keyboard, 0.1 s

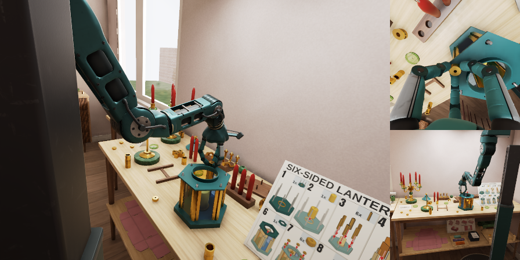R 102 370 713, 0 100 0, -55 0 -84, 22, tips 0 -18 152, 17 10 152, -17 10 152. Base. Camera 544, 3 33 95, 100 -9 0

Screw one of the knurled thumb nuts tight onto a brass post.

> r2 q12 z2 thumb 0 -1 0 index 1 1 0 middle -1 2 0
